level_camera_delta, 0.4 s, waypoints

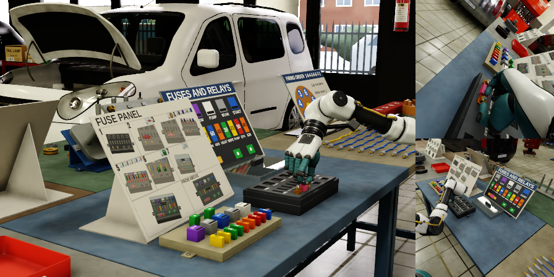R 257 402 1437, -8 99 -13, -52 -15 -84, 7, tips 17 31 107, 18 63 107, 6 44 74, -10 41 65, -22 40 59. Base. Camera 457, 0 19 98, 100 -1 0

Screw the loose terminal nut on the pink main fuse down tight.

R501501500500502500493t500505500i500495500m500500500r500500500l500500500 B500500500
